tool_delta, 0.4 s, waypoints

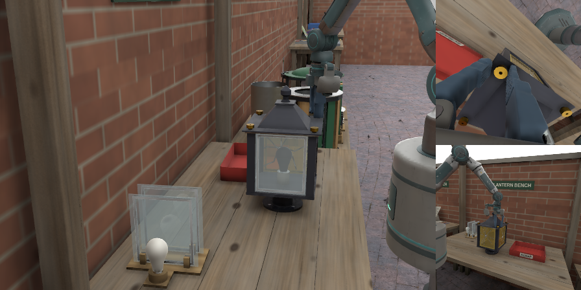R 338 378 1606, 0 100 1, 10 1 -100, 32. Base. Camera 684, 0 29 96, 100 1 0

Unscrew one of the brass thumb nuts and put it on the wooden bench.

R488493501500500612500 B500500500
